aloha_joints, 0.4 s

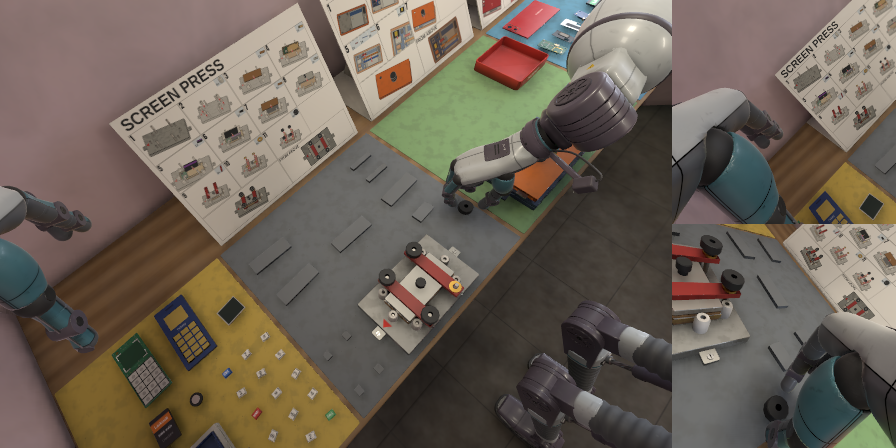R joints 125 39 -95 140 51 -73 70, 522 39 35, 0 -1 -100, 80 60 -1, 22, tips 21 28 153, 22 87 154, 9 54 93. L joints 19 107 31 89 113 -67 -10, 704 582 326, 0 0 -100, -95 30 0, 119, tips 21 14 152, 30 -130 154, 6 -130 154. Torso joints 288. Camera 395 442 648, 41 -26 -88, -68 -72 -10
[0.334, 1.869, 0.543, 1.555, 1.970, -1.169, -0.179, 1.00, 0.021, 0.014, 0.152, 0.030, -0.130, 0.154, 0.006, -0.130, 0.154, 2.175, 0.683, -1.651, 2.442, 0.891, -1.271, 1.230, 0.18, 0.021, 0.028, 0.153, 0.022, 0.087, 0.154, 0.009, 0.054, 0.093, 0.288]

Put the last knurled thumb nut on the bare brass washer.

[0.334, 1.869, 0.543, 1.555, 1.970, -1.170, -0.179, 1.00, 0.021, 0.013, 0.152, 0.030, -0.130, 0.154, 0.006, -0.130, 0.154, 2.162, 0.683, -1.672, 2.440, 0.858, -1.262, 1.238, 0.19, 0.021, 0.028, 0.153, 0.022, 0.087, 0.154, 0.009, 0.054, 0.092, 0.288]
